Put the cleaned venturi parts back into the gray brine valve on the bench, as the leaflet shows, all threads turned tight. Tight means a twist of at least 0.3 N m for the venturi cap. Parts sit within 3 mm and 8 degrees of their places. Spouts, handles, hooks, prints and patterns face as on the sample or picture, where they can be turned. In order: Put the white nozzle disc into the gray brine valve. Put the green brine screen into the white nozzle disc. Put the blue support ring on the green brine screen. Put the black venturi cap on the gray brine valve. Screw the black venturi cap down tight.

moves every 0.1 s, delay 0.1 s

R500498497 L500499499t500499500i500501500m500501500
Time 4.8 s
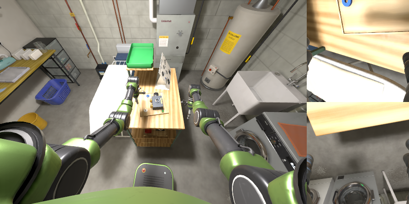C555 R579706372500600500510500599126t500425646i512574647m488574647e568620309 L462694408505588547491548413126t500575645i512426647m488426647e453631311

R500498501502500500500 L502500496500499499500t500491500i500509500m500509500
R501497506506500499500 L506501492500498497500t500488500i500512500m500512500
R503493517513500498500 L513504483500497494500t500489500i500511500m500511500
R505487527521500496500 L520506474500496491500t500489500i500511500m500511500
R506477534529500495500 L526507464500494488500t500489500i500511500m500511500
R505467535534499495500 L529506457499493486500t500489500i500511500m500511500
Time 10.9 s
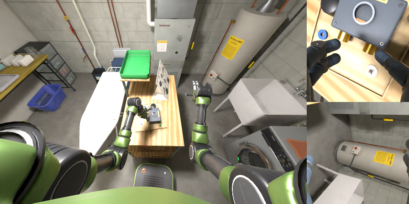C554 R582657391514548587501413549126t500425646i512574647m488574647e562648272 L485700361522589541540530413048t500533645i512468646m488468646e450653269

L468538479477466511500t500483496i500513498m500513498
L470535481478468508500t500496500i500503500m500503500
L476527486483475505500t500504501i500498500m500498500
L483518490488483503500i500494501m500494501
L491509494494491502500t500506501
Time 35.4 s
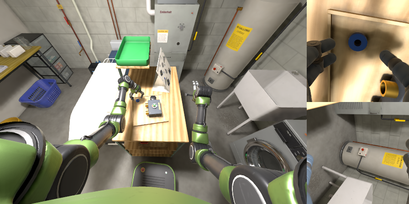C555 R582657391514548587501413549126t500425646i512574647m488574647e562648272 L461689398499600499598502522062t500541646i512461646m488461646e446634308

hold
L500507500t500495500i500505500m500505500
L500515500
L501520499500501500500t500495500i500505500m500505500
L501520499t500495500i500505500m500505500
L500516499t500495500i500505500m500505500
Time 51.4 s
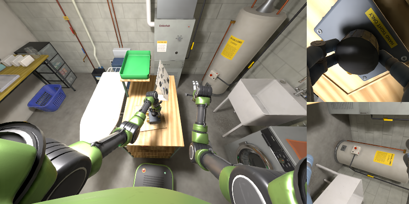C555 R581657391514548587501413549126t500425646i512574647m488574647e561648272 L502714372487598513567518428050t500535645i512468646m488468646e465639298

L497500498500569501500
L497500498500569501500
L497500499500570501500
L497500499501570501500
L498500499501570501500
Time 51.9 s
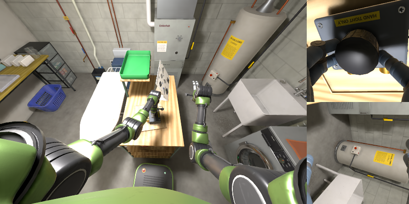C555 R581657391514548587501413549126t500425646i512574647m488574647e561648272 L501714372505598518471518406050t500534645i512467646m488467646e469635302

L498500500501570501500
L498500500501570501500
L498500500501570500500
L499500500502570500500
L499500501502570500500
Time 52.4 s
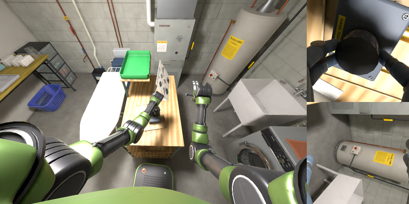C555 R582657391514548587501413549126t500425646i512574647m488574647e561648272 L501714372517598507407518469050t500534645i512467646m488467646e471637298

L500500500502571500500
L500500500501571500500
L500501500501571500500
L501501500501570499500
L501500499501570499500
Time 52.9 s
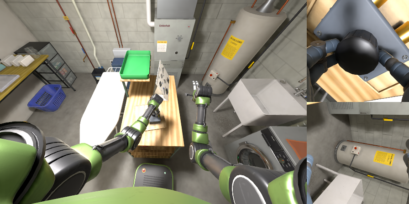C555 R582657391514548586501413549126t500425646i512574647m488574647e561648272 L501715373513598487435518574050t500535645i512468646m488468646e468642291

L501500499501568499500
L501500499501559499500
L501500499501547498500
L500500499501529498500
hold
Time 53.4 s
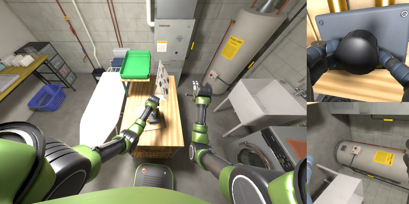C555 R581657391514548587501413549126t500425646i512574647m488574647e561648272 L501715373498598482517518597050t500535645i512468646m488468646e464645287

hold
L500500499500501499500
hold
hold
L499500499500498499500t500479495i500516496m500517496
L499500499500496499500t500493499i500506499m500506499
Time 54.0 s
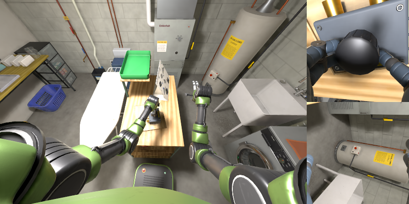C555 R581657391514548587501413549126t500425646i512574647m488574647e561648272 L501715373497598483524518595050t500535645i512468646m488468646e464645287

L499500499500489499500t500501500i500499500m500499500
L499500499500479499500t500502500i500498500m500498500
L499500499500462499500t500503500i500497500m500497500
L498500499500446500500t500503500i500496500m500496500
L498499500500436500500t500504500i500493500m500494500
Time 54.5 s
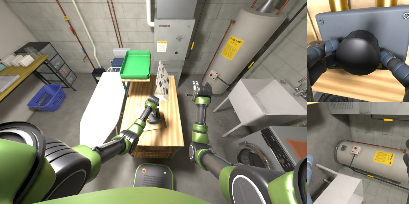C555 R582657391514548587501413549126t500425646i512574647m488574647e561648272 L501715373502598482502518598056t500539645i512466646m488466646e464645287

L498498500501432500500t500504500
L499498500501432500500t500502500i500496500
L499498499501432500500
L499499498500432500500t500499500
L499499498500431500500
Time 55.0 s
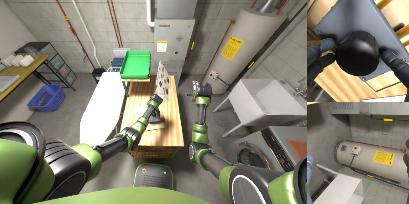C555 R582657391514548587501413549126t500425646i512574647m488574647e561648272 L501715373517598492418518555066t500543645i512460646m488460646e468642291

L499499498499431500500t500499501m500499501
L499499498499432500500
L499499498499432500500
L499499497499432500500
L500499498500432500500
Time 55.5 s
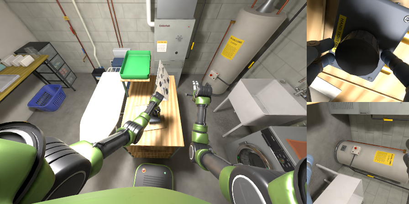C555 R582657391514548587501413549126t500425646i512574647m488574647e561648272 L501715372516598510412519457065t500542646i512460646m488459647e471637298

L500499498500432500500
L500499498499431500500
L500499498499431499500
L500498499499431499500
L500499499500432499500
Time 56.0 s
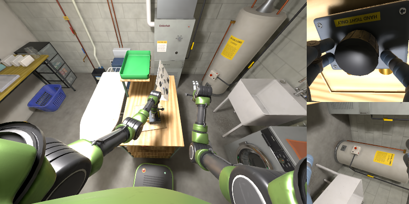C555 R582657391514548587501413549126t500425646i512574647m488574647e561648272 L502715372501598519482519403065t500542646i512460646m488459647e470635302

L500499499500432499500
L500500499500432499500
L500499499499432499500
L500499499499432499500
L500499500500431499500
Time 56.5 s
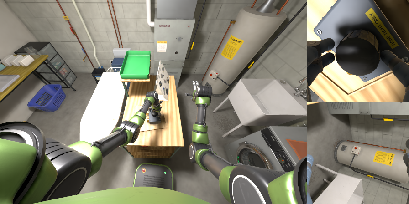C555 R582657391514548587501413549126t500425646i512574647m488574647e561648272 L502715373484598509581518444065t500542646i512460646m488459647e466639298

L500499500500433499500
L500499500500442499500
L500499500500454499500
L500499499500472500500
hold
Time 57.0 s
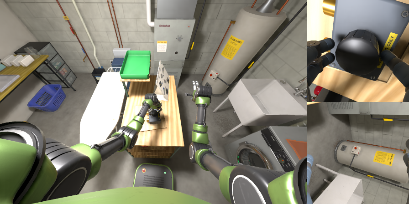C555 R582657391514548587501413549126t500425646i512574647m488574647e561648272 L502715373484598492593518531065t500542646i512460646m488459647e463643292

hold
hold
hold
Lt500495500i500505500m500505500
L500500498501502500500
L500500499501504500500
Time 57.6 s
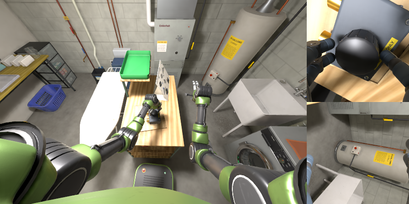C555 R582657391514548587501413549126t500425646i512574647m488574647e561648272 L502715373485598491589518542064t500541646i512460646m488460647e463644291

L500500499500508500500t500495500i500505500m500505500
L499501499500517500500t500495500i500505500m500505500
L499501498500529500500t500499500i500500501m500505500
L499501497500544500500i500501500m500501499
L499501497500556500500t500489498i500508499m500508499
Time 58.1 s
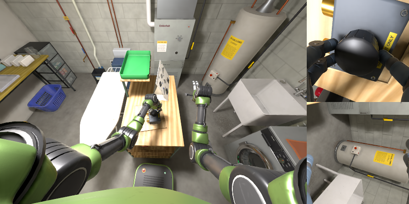C555 R582657391514548587501413549126t500425646i512574647m488574647e561648272 L502715373483598494595518524054t500536646i512465647m488466647e463643292

L499501497500564500500t500478494i500516497m500515497
L499500497500566500500t500470490i500521495m500521495
L498500497500567500500t500472491i500521495
L498500498500567501500t500472491i500522494m500522494
L497499498500567501500
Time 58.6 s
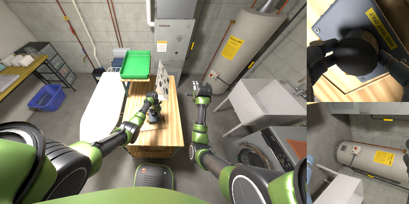C555 R581657391514548587501413549126t500425646i512574647m488574647e561648272 L502716372485598511577518439050t500534645i512466647m488467646e465639298

L497499499500567501500
L497499499499567501500
L498499499500567501500
L498499500500567501500
L498499500500567500500
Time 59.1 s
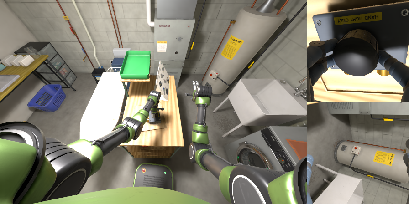C555 R581657391514548587501413549126t500425646i512574647m488574647e561648272 L501716372502598519478519404050t500533645i512466646m488467646e469635302

L498499500500567500500
L499499500500567501500
L499499500501567501500
L500499500501567501500
L500499500500567500500
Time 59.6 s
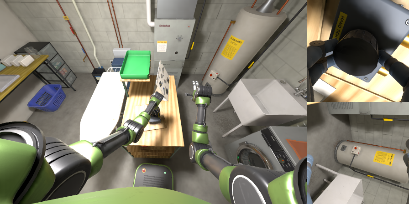C555 R582657391514548587501413549126t500425646i512574647m488574647e561648272 L501716373516598509411518459050t500533645i512466646m488467646e471637299

L500499500500567500500
L500499500501567500500
L501499499501567500500
L501500499501567500500
L501500499501567500500
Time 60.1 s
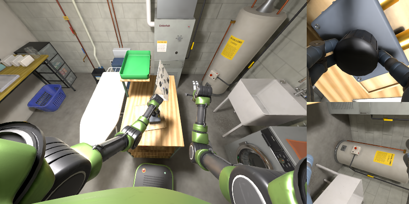C555 R581657391514548586501413549126t500425646i512574647m488574647e561648272 L501716373515598490424518562050t500534645i512466646m488467646e468642292

L501499498501567499500
L501499498501566499500
L501500498501557499500
L500499498501545499500
L500499498501527499500
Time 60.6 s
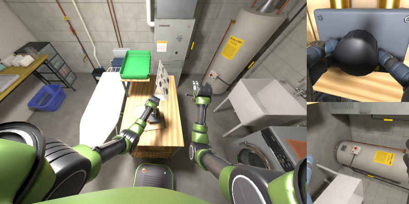C555 R581657391514548586501413549126t500425646i512574647m488574647e561648272 L501716373501598482500518598050t500534645i512467646m488467646e464645287

L499499498500513499500
hold
hold
hold
L499498498500498499500t500479495i500517497m500517497
L499497498500496499500t500493499i500506499m500506499
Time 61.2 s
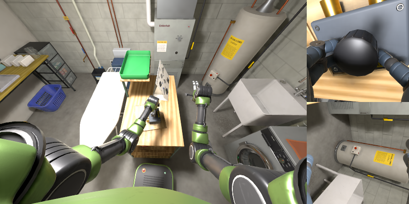C555 R581657391514548587501413549126t500425646i512574647m488574647e561648272 L501716373497598483524518595050t500534645i512467646m488467646e464645287

L498497498500489499500t500501500i500499500m500499500
L498497499500479499500t500502500i500498500m500498500
L498498499500462499500t500502500i500496500m500497500
L498498498500446499500t500503500i500495500m500496500
L498499498500435499500t500505500i500495500m500494500
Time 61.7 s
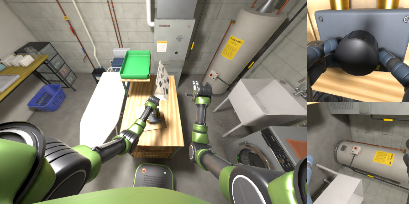C555 R582657391514548587501413549126t500425646i512574647m488574647e561648272 L501715373503598483494518598056t500538645i512464647m488465647e464645287

L498500498500431500500t500505500m500495500
L499500499500431500500t500503500
L499499499500431500500t500501500
L499499499500431500500
L499498498500431500500
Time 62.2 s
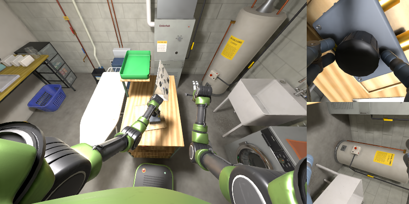C555 R582657391514548587501413549126t500425646i512574647m488574647e561648272 L501715373517598494413518545065t500542645i512460646m488460647e468642291

L499499498500431500500
L499499497500431500500
L499499498500431500500
L499499497499431500500
L500499498499431500500
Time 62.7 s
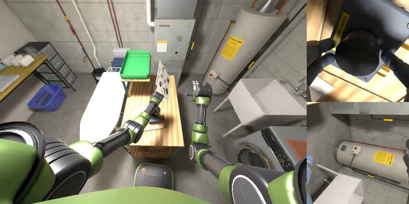C555 R582657391514548587501413549126t500425646i512574647m488574647e561648272 L501715372514598512418519447065t500542645i512460646m488460646e471637298

L500498498499431499500
L500499498500431499500
L500499498500431500500
L500499498499431500500
L500499499499431499500
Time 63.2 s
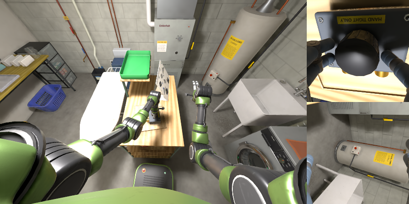C555 R582657391514548587501413549126t500425646i512574647m488574647e561648272 L502716372499598519495519402065t500542645i512460646m488460646e469635302

L500499499500431499500
L500499499500431499500
L501499500500431499500
L500499499500431499500
L500499500500432499500
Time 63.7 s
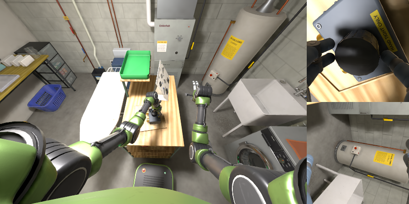C555 R582657391514548587501413549126t500425646i512574647m488574647e561648272 L502715373483598507588519456065t500542645i512460646m488460646e466639298

L500499500500433499500
L500499500500442499500
L500499500501454499500
L500499499501472500500
hold
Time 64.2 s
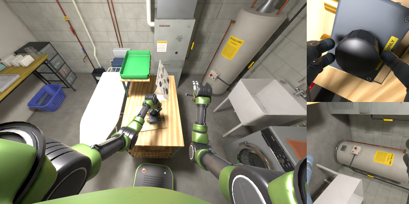C555 R582657391514548587501413549126t500425646i512574647m488574647e561648272 L502715373484598492592518535065t500542645i512460646m488460646e463643291

L499499499500496500500
L499500498
hold
Lt500496500i500504500m500504500
L499499499500501500500t500495500i500505500m500505500
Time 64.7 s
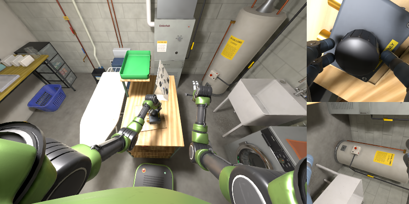C555 R582657391514548587501413549126t500425646i512574647m488574647e561648272 L502715373485598490587518546065t500542645i512460646m488460646e463644290

L499499499500502500500t500495500m500505500
L499499499500504500500t500495500i500505500m500505500
L500499499500508500500t500495500i500505500m500505500
L500500498500518500500t500501500i500505500m500505500
L500501498500529500500t500499500i500501500m500501500
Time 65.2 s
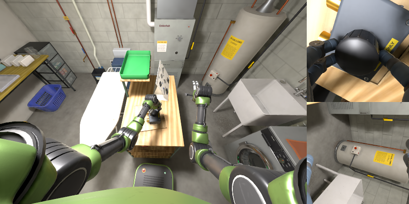C555 R582657391514548587501413549126t500425646i512574647m488574647e561648272 L502715373485598491590518540054t500537645i512465647m488466647e463644291

L499501497500544500500t500489499i500508499m500508499
L499501498500556500500t500478495i500515497m500514497
L499500497500564500500t500471492i500522495m500520495
L499500497500567500500
L498500498500568500500t500472492i500523494m500521495
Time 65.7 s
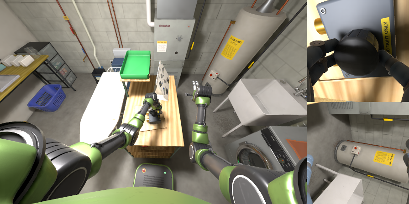C554 R581657391514548587501413549126t500425646i512574647m488574647e561648272 L502716372482598504593518468050t500535645i512466647m488468646e464641295

L498500498500568500500
L498500498500568500500t500473492
L498500498500567501500
L498500499500567501500
L498500499500567501500
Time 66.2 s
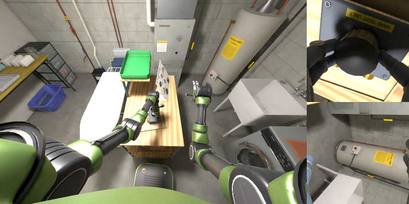C555 R582657391514548587501413549126t500425646i512574647m488574647e562648272 L501716372495598518521519404050t500534645i512466647m488467646e468636301

L498500499500568501500
L498500499500568501500
L498500499500568501500
L499500500501568501500
L499500500501568501500
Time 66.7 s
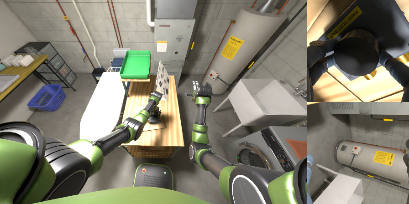C555 R582657391514548586501413549126t500425646i512574647m488574647e561648272 L501716372513598513429518432050t500534645i512466647m488467646e471635301

L499500499501568501500
L499500499501568501500
L500500499501568501500
L500500499501568500500
L500500499501569500500
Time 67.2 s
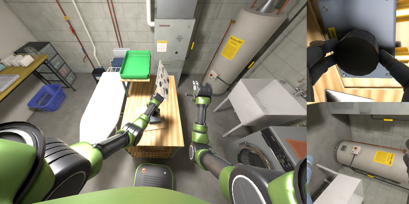C555 R582657391514548586501413549126t500425646i512574647m488574647e561648272 L501716373518598496405518525050t500534645i512466647m488468646e470639295

L500500499501569500500
L500500499502568500500
L500500498501568499500
L500500498501566499500
L500500498501557499500
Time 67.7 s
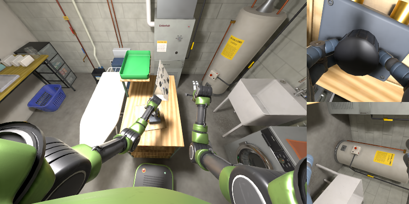C555 R581657391514548586501413549126t500425646i512574647m488574647e561648272 L501716373506598482473519594050t500535645i512467646m488468646e466644289

L500500499502545499500
L499500499501528499500
hold
hold
hold
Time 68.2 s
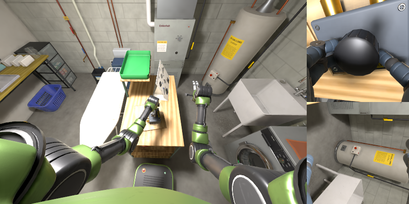C555 R581657391514548587501413549126t500425646i512574647m488574647e561648272 L502716373497598482524518595050t500535645i512467646m488468646e464645288

hold
L498498499t500486497i500512498m500511498
L498497499501497500500t500501500i500501500m500501500
L498497499501489500500t500501500i500499500m500499500
L498498499500479500500t500502500i500497500m500497500
L497498500500462499500t500502500i500496500m500496500
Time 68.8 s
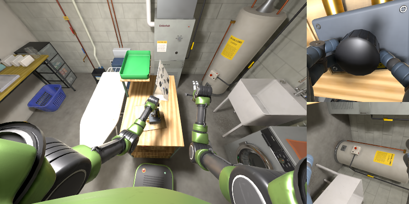C555 R581657391514548587501413549126t500425646i512574647m488574647e561648272 L502716373498598482520518596054t500537645i512466647m488467647e464645287

L497499499500447499500t500504500i500494500m500493500
L498499499501436500500t500505500
L499499499501433500500t500503501
L499498500501432500500t500501501
L498499499500431500500
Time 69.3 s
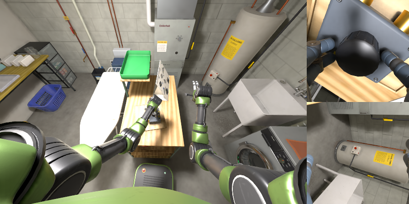C555 R582657391514548587501413549126t500425646i512574647m488574647e561648272 L501716373513598487440518578065t500543645i512460647m488460647e466644289

L498499499500431500500t500499500
L499499498500432500500
L499499498500432500500
L499499497499432500500
L499499498499432500500
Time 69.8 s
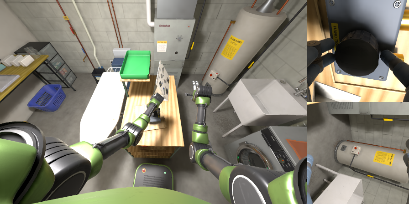C555 R582657391514548587501413549126t500425646i512574647m488574647e561648272 L501716372519598503402519497065t500542646i512460647m488460647e470639295

L500499497499432500500
L500499498500432500500
L500498498500432500500
L500499498499432500500
L500499498499432500500
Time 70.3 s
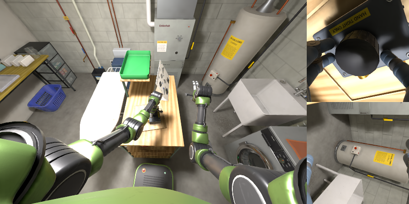C555 R582657391514548587501413549126t500425646i512574647m488574647e561648272 L501716372505598518462519410065t500541646i512460647m488460647e471635301

L500499499499432499500
L500499499500432499500
L500499499500432499500
L500499499500431499500
L500499499500431499500
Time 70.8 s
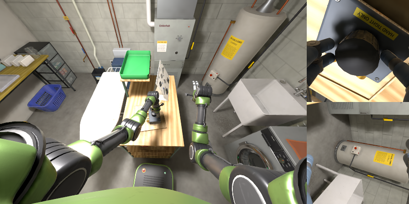C555 R582657391514548587501413549126t500425646i512574647m488574647e561648272 L502716372487598514558519421065t500541646i512460647m488460647e467636301

L500499499500432499500
L500499499500432499500
L500499500500432499500
L500499500500432499500
L500499501500434499500
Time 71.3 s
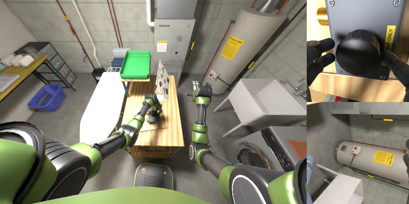C555 R582657391514548587501413549126t500425646i512574647m488574647e561648272 L502716373482598498598518500065t500541646i512460647m488460647e464642294

L500500500500443500500
L500499500501454500500
L500499499501472500500
hold
hold
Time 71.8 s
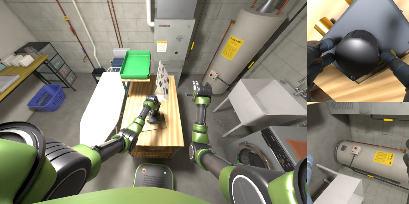C555 R582657391514548587501413549126t500425646i512574647m488574647e561648272 L502716373489598486568518571065t500541646i512460647m488460647e463644289

hold
L499500499500500500500
Lt500496500i500504500m500504500
L499499499t500495500i500505500m500505500
L499498499500501500500t500495500i500505500m500505500
L499499498500504500500t500495500i500505500m500505500
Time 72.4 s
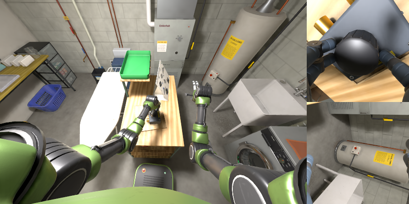C555 R582657391514548587501413549126t500425646i512574647m488574647e561648272 L502716373489598486566518573058t500538646i512463647m488463647e463645289

L500499498500508500500t500495500i500505500m500505500
L500501498500517500500t500500499i500505500m500505500
L500501498500529500500t500499500i500501500m500501500
L500501497500544500500t500488498i500508499m500508499
L500501497500557500500t500477495i500515497m500515497
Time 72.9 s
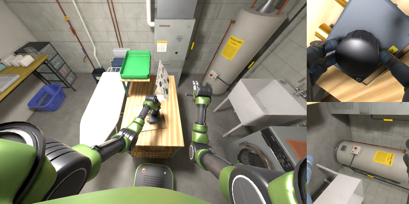C555 R582657391514548587501413549126t500425646i512574647m488574647e561648272 L502716373486598489582518554054t500537645i512466647m488466647e463644290

L500501497499564500500t500470491i500521495m500521495
L499501496499567500500t500472491
L499501496499568500500t500472491i500522494m500522494
L498500496500568500500
L497500497499568500500t500473492
